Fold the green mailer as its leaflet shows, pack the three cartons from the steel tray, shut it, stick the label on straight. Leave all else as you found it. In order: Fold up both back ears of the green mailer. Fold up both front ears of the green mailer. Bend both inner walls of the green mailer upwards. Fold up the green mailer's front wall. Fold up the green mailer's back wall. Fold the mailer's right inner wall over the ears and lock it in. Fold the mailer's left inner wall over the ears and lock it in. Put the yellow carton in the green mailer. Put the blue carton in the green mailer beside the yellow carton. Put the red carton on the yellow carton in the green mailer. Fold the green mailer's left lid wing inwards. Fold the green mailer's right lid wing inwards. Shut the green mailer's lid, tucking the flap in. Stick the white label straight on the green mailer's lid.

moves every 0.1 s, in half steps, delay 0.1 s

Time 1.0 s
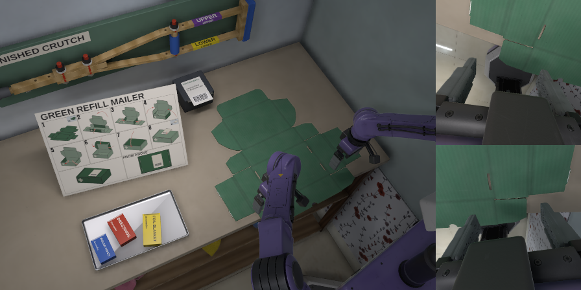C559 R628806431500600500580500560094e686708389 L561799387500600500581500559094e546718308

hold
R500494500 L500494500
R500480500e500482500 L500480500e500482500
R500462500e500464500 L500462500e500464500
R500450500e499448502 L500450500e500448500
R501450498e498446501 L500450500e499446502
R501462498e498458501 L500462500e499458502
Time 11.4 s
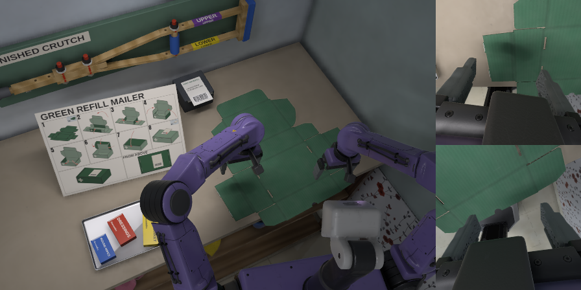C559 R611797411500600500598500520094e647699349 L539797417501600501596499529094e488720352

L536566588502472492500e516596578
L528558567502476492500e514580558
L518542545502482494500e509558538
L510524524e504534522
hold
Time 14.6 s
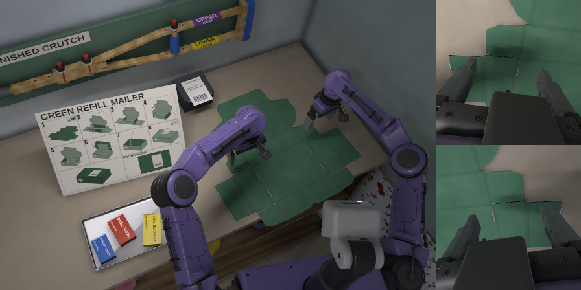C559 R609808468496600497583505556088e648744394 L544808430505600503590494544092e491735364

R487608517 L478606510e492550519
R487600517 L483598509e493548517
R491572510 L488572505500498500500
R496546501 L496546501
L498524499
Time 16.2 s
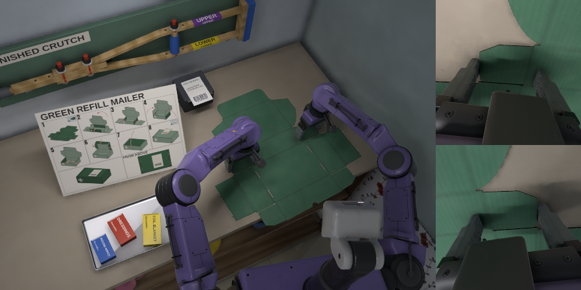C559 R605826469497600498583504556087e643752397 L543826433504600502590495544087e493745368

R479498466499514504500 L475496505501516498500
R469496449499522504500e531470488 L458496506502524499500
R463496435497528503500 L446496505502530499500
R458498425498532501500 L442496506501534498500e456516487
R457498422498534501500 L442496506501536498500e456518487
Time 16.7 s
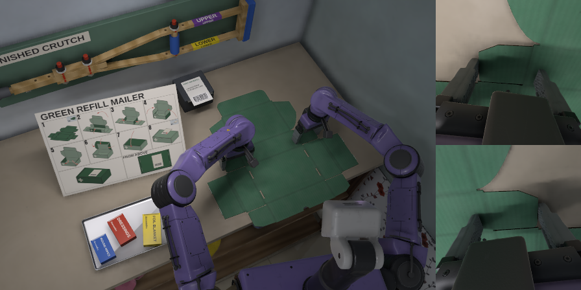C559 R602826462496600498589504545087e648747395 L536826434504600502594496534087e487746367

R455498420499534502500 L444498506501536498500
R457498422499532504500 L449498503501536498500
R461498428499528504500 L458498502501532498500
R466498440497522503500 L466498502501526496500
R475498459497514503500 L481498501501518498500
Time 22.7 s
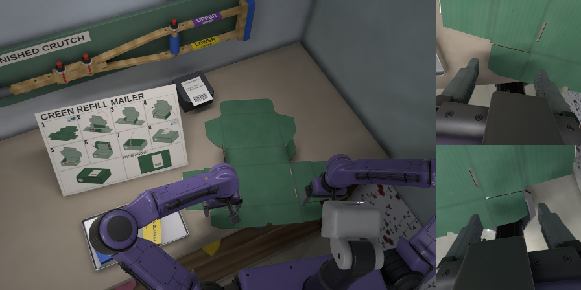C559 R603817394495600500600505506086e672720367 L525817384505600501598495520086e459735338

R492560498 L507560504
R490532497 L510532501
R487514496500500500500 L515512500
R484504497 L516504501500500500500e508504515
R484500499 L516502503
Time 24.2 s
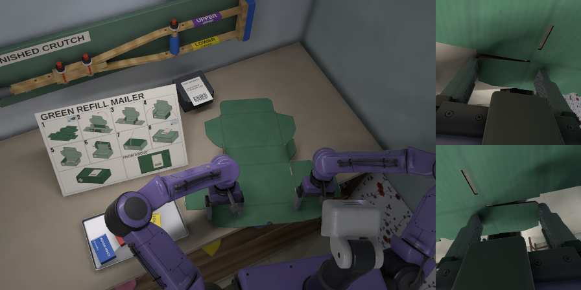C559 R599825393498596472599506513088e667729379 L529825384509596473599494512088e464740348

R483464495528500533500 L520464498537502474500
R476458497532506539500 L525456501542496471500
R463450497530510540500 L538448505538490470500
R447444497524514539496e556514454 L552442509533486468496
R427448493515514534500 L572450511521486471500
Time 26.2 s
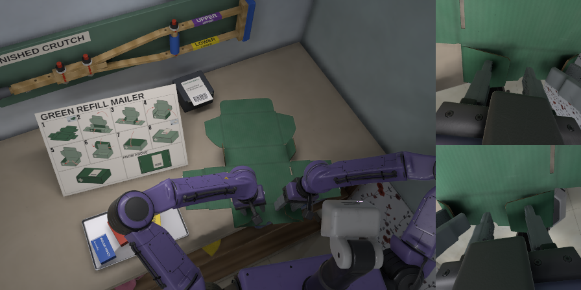C559 R577815391474596497596527512050e664721374 L551815387527596504596473512049e466735347

R538424553502500480500 L449424543496500520500e508468486
R555460581503500478509 L426460565497500522510e507486496
R574494595500498479500 L407494574497502522500e498504501
R586512595501498482505 L395512573499502518505
R599526582502496486500e538532505 L385526555498504514500
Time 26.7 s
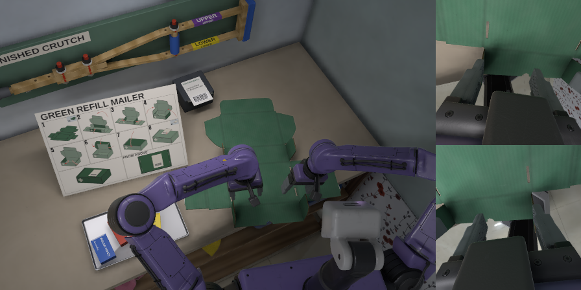C559 R586804403486599498598514513077e666720372 L540804397514599502598486512077e467732346

R610534566503494489505e553538497 L378532538499506510504
R615540555503494490500e563546492 L374538525500506508500
R618544552500492492504 L373542520500506508505
R620544551500492494500 L373544520500508508500
R615542549502492494500 L379540520e461538470
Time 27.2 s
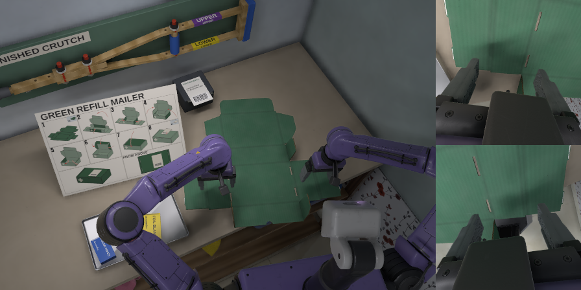C559 R607810415492600499598508517086e677728371 L516810404508600501599492508086e458739340

R586532534 L412530513501506504500e471530477
L448518507e483520487
hold
R506502502501500498500 L494502500499500502500
hold
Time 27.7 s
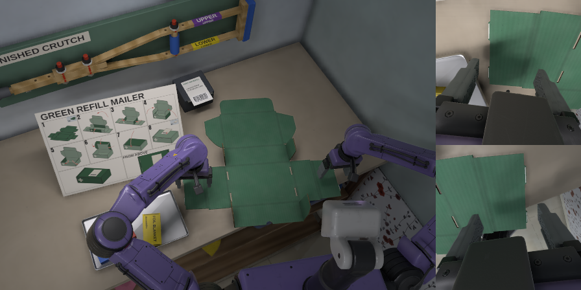C559 R619815421494600499598506519086e682733369 L502815406506600501600494505086e455743337

hold
R496536505 L503534503500498500500
R491566510500498500500 L507566506
R488576511e483526537 L509576505
R489560509e486518527 L508560507
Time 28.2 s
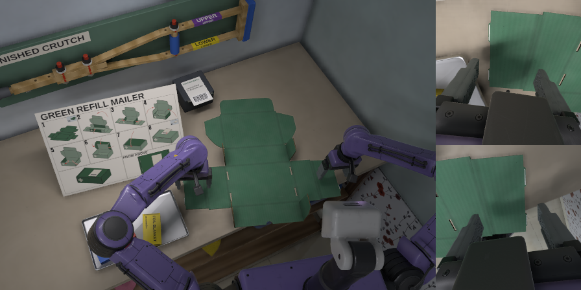C559 R619820422495600499598505520086e680734372 L503820407505600500600495506086e455744340

R489532503e490512518 L511532503
R487514496e491502510 L515514500
R483502495 L517502499
R482502497 L516502501
L512500502
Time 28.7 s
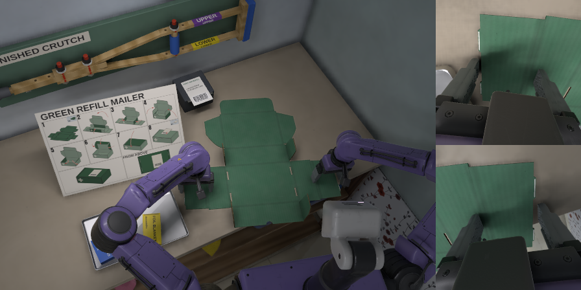C559 R616826422495600499598505520086e678735375 L505826407505600500600495506086e457745342

R492502500502500501500 L508500502502500501500
R494500500515500505500 L506498502516498501500e486506483
R494498500531500509500 L506496502531498501500
R494494500542502513500 L506492502546498501500
R494492500546504514500e549510456 L508490502548496500500
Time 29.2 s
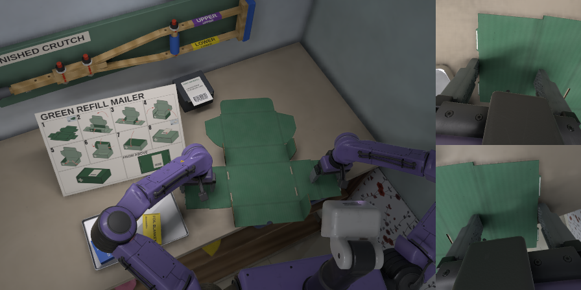C559 R616826422495600508598503520087e680734372 L506826407503600509600496507087e454746339

R492490506536514513500e535508467 L508488509539486497500
R491486510521524515500 L507484512524476490500
R491478510497522518500 L505478512501478482500
R490470505477514520500 L507470506483488474500
R489458501465502527500 L510460503472498467500
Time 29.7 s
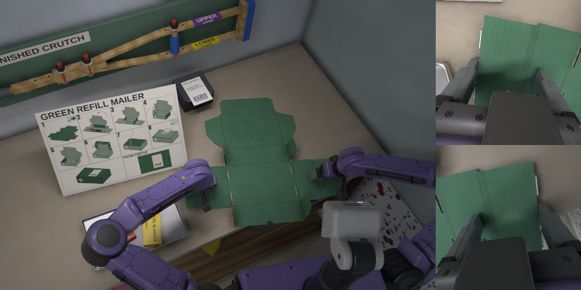C559 R615823424489596525599508510087e685735368 L506823409504596527598491517087e451746333

R486448498462496530500 L515448500472506460500
R481434494462490535500 L521432500475510457500
R473420492468486538500 L529420500480512456500e495508496
R459406490475486536500 L541408502485514458500e499504502
R447400490484488533500 L554402502492512464500
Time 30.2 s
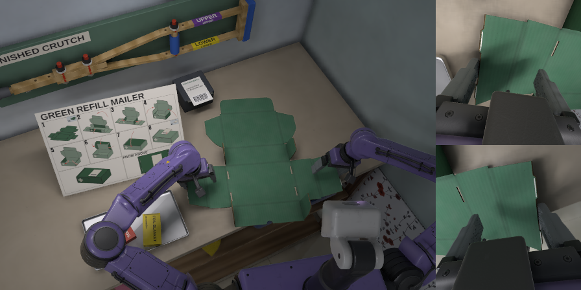C559 R613812423470596502595529510086e688739366 L509812409528595510594471516086e451747332

R428402489491492524500 L572404505495510474500
R410410486495494515500e466466517 L589410508498506485497
R392428484e447456530 L607428513
R380450483499498504483 L621450515501502496485
R375480483 L626480517e556470563
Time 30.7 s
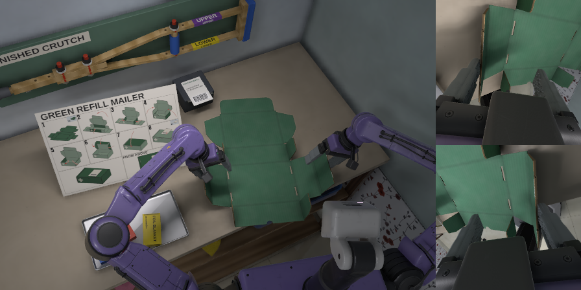C559 R598795421459591495590541512086e681732370 L524795410541591505590459512070e456740339

R375506483499500502472 L626506517501500496478e560482566
R377528484 L621528515e560494566
R388540485 L611538514e559498562
R420534488 L578532511e543502544
hold
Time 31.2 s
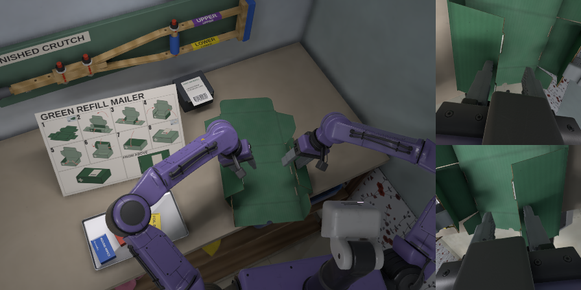C559 R575797418459591494590541512046e665727378 L547797414542591506590458512047e468738351

L516510503
R496502499499500502496 L504504499500500500495
hold
hold
hold
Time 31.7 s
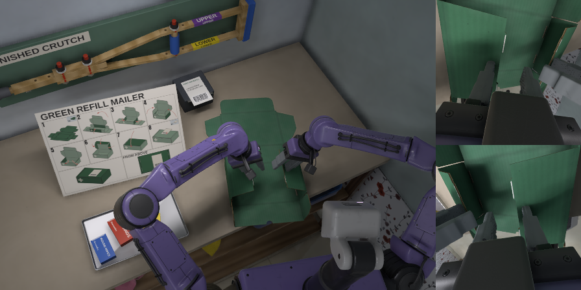C559 R571799417459591494590542512042e664727379 L551799414542591506590458512041e469738352

R502496501 L498496499
R514468502502500494500 L486468498500500506500
R528434504502500486500 L474436496498500514500
R540410506504500478500 L459412496498500520500
R545404503504498472500 L456408495497502524500e518450480
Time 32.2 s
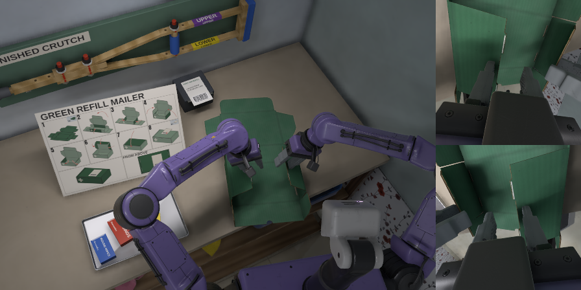C559 R574792418463593495592537513042e664723376 L547792414537593505592463512042e470734350

R532426497507490471500 L468428503498508527500e530458497
R518454489508480473500 L483454516500516529504e542470513
R510484482510466480500 L493486529503528524500
R507504475510458486500e499502502 L496506541507538519505
R509514471511450491500e511512505 L494520546509546511500
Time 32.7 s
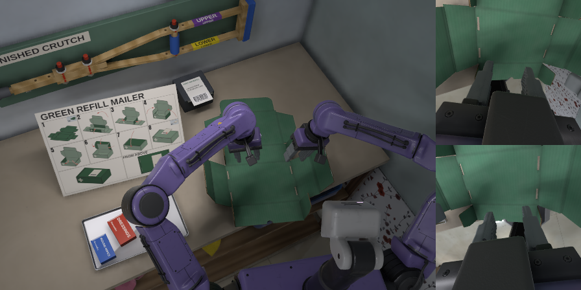C559 R579783415479598497594521528042e661717373 L543783417522598502598478501048e477729352

R507518469512450493503 L492526548510548509503
R504522466512448495500 L493530546510548507500
R496526463512448495504 L497534543508548507504
R487532459510448495500 L504536537509550505500
R482536455511448493504 L507540531509550505505e516540532
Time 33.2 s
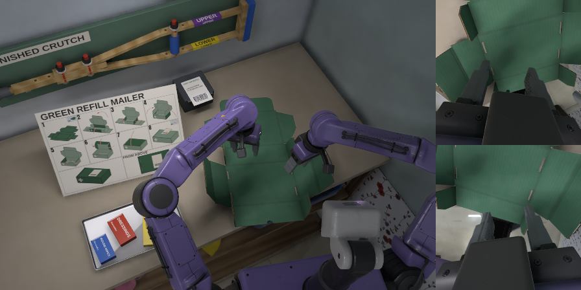C559 R579787409484599498579514559049e663720374 L543789425517598502593484468055e481734359

R477540451511448493500 L508544528509550505500
R473540450511450493504e482510518 L511546524507550504504
R473540450511450493500e479510521 L514546523507550504500
R473540452511450493505 L516546524508550502504
R470542453511448493500 L516546524508550502500
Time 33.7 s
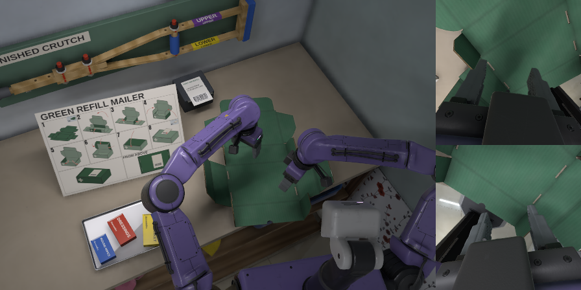C559 R574795399489599501555505583062e659721377 L545798431515599501577489438068e484742364

R466546454509448492508 L513546525508548502504
R459552456509448492500 L513546525507548504500
R453558461507450492508 L513548525507548504505
R448562464507450490500e425518534 L513548525507550504500e525542520
R446564465507450490508e419524534 L513546525507550504504e523544520
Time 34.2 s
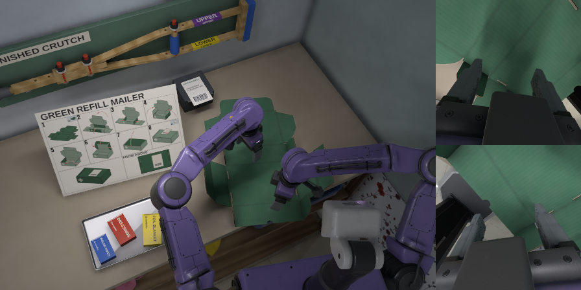C559 R566805391494600503523498597078e648722382 L547807435513599501553494415077e489749368

R442566464508448488500e414526530 L513546525507550504500
R446562465507452490500e415526525 L513546525507550504504
R460546473504464493500 L514546523507550504500
R477526485503480497500 L515544521508546502500
L510532516506534502500
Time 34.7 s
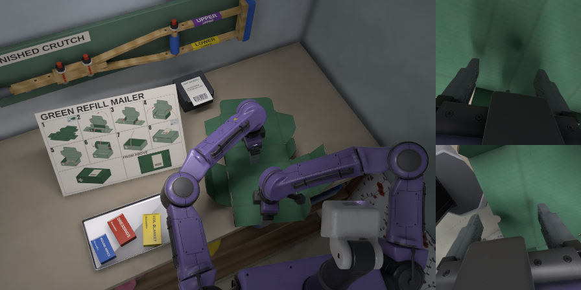C559 R557816386500600507495493600086e634727387 L550816440511599501522498402085e495757372

hold
hold
hold
hold
hold
R501530504 L501530502
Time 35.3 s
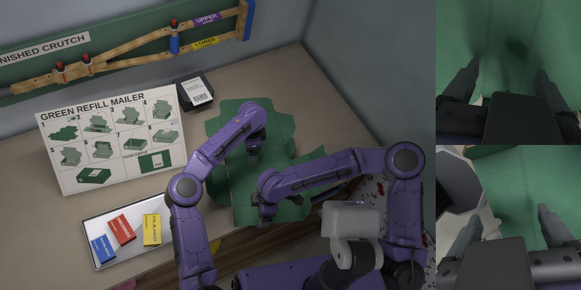C559 R557816385500600507494493600086e634727387 L551818441511599501513500401085e496759372

R502558507500498500500 L501556502
R502566509 L501568502
R502552509 L499556504
R500530513e495520511 L499534502
R500512515e500516508 L500520500
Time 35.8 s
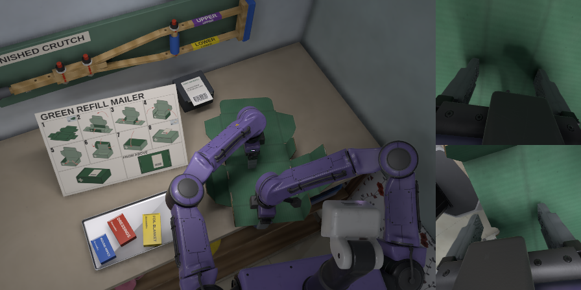C559 R557825387500600507493493600086e631731389 L551826442511599501513500401085e497762373

R497506522
R497502524
R496502520
R497500516501500502500
R497498516502500515500
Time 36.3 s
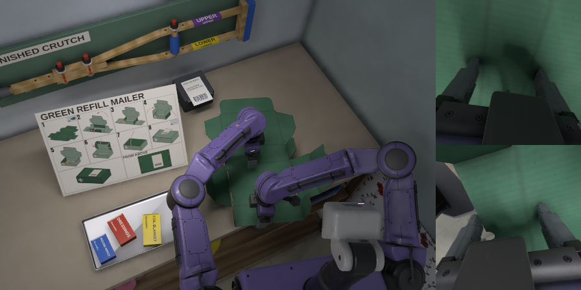C559 R557826389500600506492494600087e632733390 L551826442510599501514500401085e497762373

R498498514501500532500
R498496514499500546500
R498494512498496549500e607538507
R492488512502486540500e582540506
R486484511508474523500
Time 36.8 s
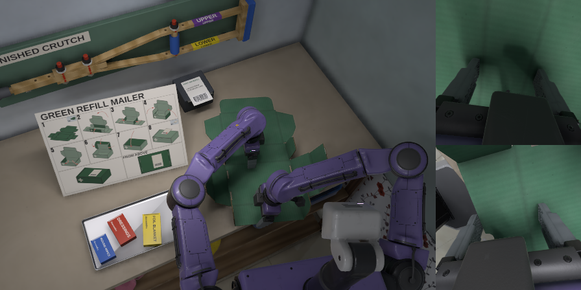C559 R557826389478597504492494599087e646738392 L551826442510599502514500401085e497762373

R488478513516478501500 L501520498
R491472516522488482500
R493462523530500469500
R495452532533506468500
R495444544533510474500
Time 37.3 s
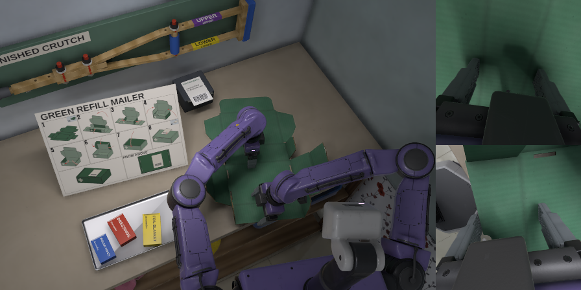C559 R555821390481597512481484597088e640731389 L551826442510599501514500401084e497762373

R495440557529512486500e467448469
R494444569525512495500e487468479
R492456575519508499500
R491472579
R491486572508502500500
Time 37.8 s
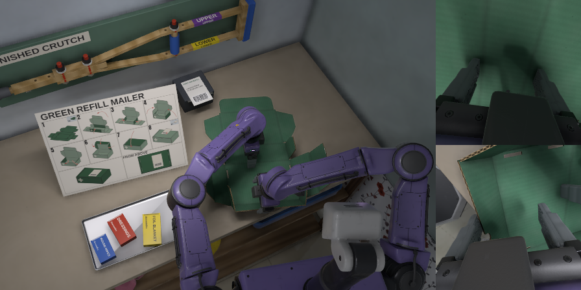C559 R555810399491596527486472595087e637725385 L551826442510599502514500401084e497762373

R495502553
R497516532
R497536516497500503500
R500550508490498505500e508538523
R499562502477498508500
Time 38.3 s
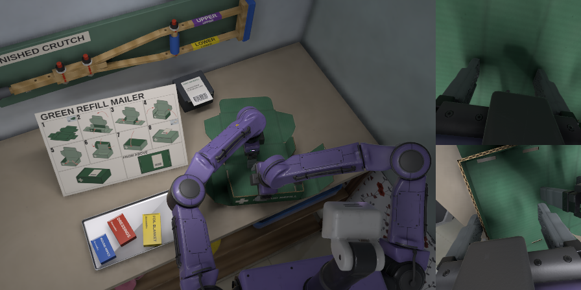C559 R554811406490596527487471595086e637728387 L551826442510599502514500401084e497762373

R500566500466498509500
R500568500460498509500
R499564502460498507500
R502554501465498506500
R501546502471500506500 L501514498e494514500
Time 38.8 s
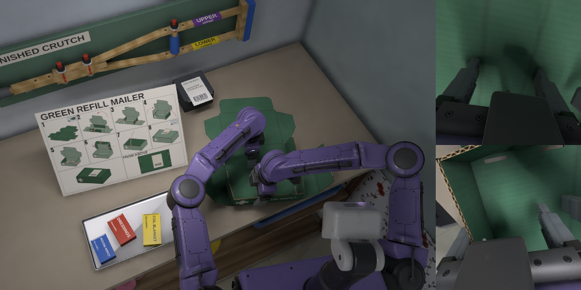C559 R554823405486599505486493599086e640740393 L551826442510599501514500401085e497762373

R501532502480500504500 L494484498
L485448495500500500500
L469412493499498502500
L454390494501498504500
L439396494498500506500e464450481
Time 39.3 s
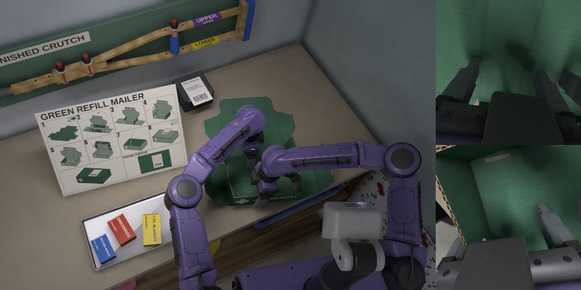C559 R554825405483599497487501599086e641743394 L548818441510600502514500401085e493757372

L425410494498500506504
L406436495
L395464496
L418486496
L448498499
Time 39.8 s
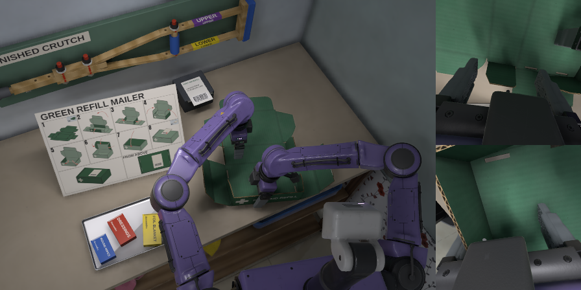C559 R554825405483599497487501599086e641743394 L532803439507600502514501401089e483751367

hold
hold
hold
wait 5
L500504508
L499506510
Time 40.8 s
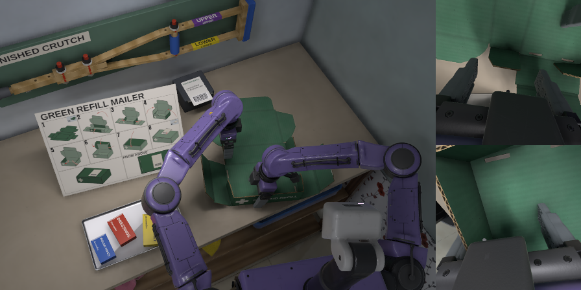C559 R554825405483599497487501599086e641743394 L528803438507600501514500401089e482751366

hold
hold
hold
hold
R499524502492498500500 L501526504
R499530502490496499500 L501550504e495526503
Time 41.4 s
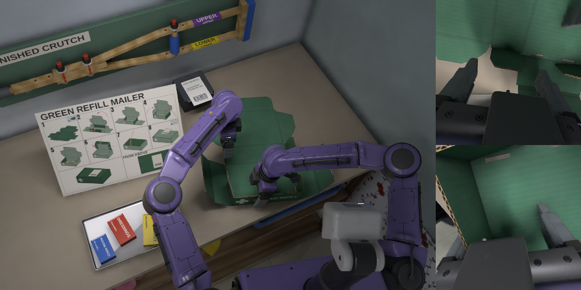C559 R554825405483599497487501599086e641743394 L528803439507600501514500401089e482751366

L501572502e493536504
L501578504500498500500e493540504
L499574502
L501564496
L502546488
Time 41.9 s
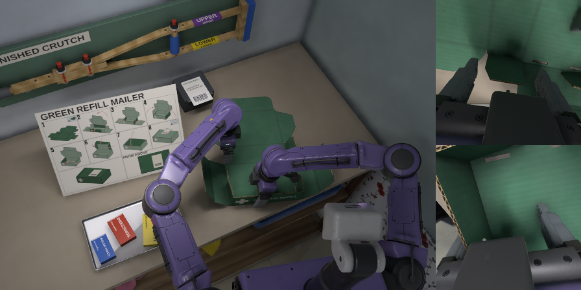C559 R554825405484599497486501599086e640743394 L528815438507600502515501401089e481758367

L503526484
hold
L500506494
L500502492496500499500
L502494488
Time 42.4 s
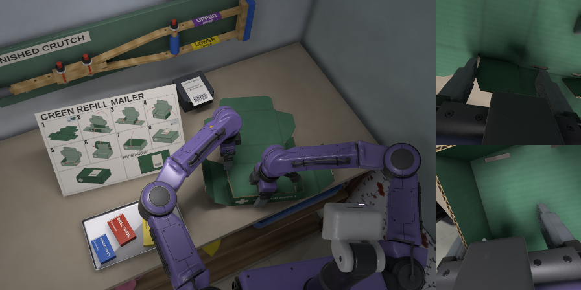C559 R554825405484599497486501599086e640743394 L529818436506600503515502401091e479758365

L503486484
L504480478
L505474470
L505472462
L506470452492500500500e477480480
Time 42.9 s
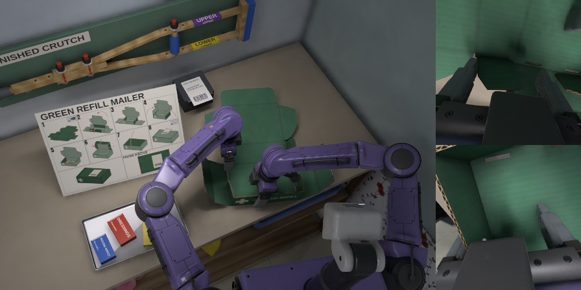C559 R554825405484599497486501599085e640743394 L529814433507600503515502401091e476754363

R500530500 L507472443490500499500e477482480
L508478440488500498500
L508484438488500498496
L508494440492500498500
L507502443496500499485
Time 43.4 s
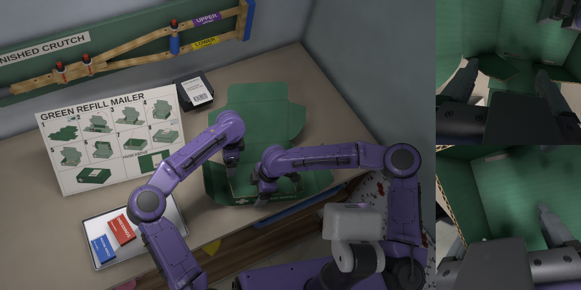C559 R554825405483599497486501599086e641743394 L531808422507600500516499401087e471751359

L505510456502500501500
L503516468508500500491
L503522476510500501500
L503522482510500501500
L501518490e488510492
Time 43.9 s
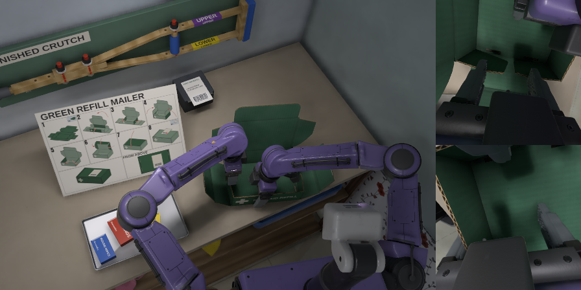C559 R554825405483599497486501599086e641743394 L532809413506600505516503401063e466750355

L502518494502500501493
R499530502
hold
hold
hold
R507510496492498500500
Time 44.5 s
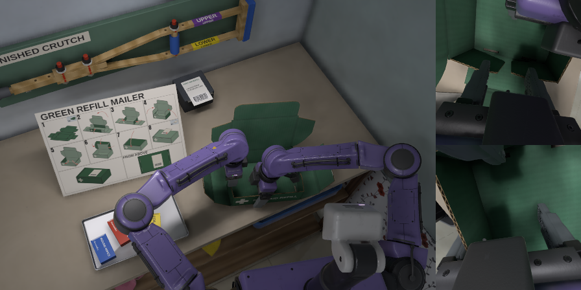C559 R554825405483599497486500599086e641743394 L532809412506600507516506401055e465750354

R517486491496498501500e526494495
R534452489498498499497e548476485
R554418493501500498494e562462475
R566390503501502496500e571450465
R576384512499504496497e577450458
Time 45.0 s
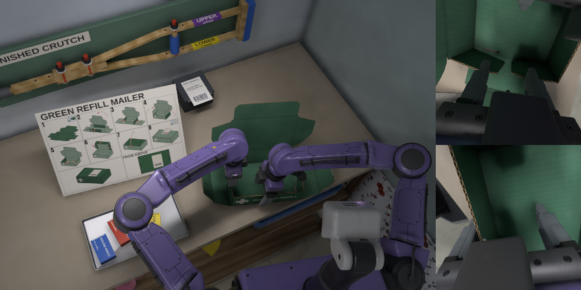C559 R560816404484599498485500599080e649738391 L532809413506600507516506401055e465750354

R585390521497516497500e583458454
R593402530494528498497e586468451
R594418535491540502500
R593432538489546503500
R590440540488550505500
